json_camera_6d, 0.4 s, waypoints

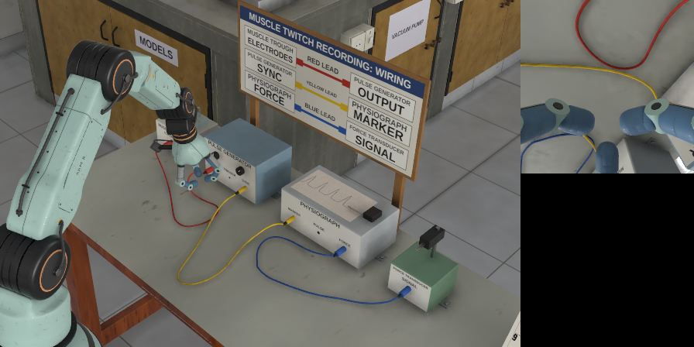R -150 18 1944, 20 72 67, 66 -60 45, 22, tips 0 -19 133, 17 9 132, -16 9 132. Base. Camera 1308, 1 -81 -59
{"arm": {"position": [-0.150, 0.018, 1.944], "rotation": [-0.721, -0.353, 0.596, 0.664, -0.598, 0.449], "gripper": 0.022, "thumb": [0.000, -0.019, 0.133], "index": [0.017, 0.009, 0.132], "middle": [-0.016, 0.009, 0.132]}, "base": [0.000, 0.000, 0.000]}

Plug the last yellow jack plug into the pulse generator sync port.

{"arm": {"position": [-0.177, 0.005, 1.899], "rotation": [-0.723, -0.407, 0.559, 0.676, -0.587, 0.446], "gripper": 0.022, "thumb": [0.000, -0.019, 0.133], "index": [0.017, 0.009, 0.133], "middle": [-0.016, 0.009, 0.132]}, "base": [0.000, 0.000, 0.000]}
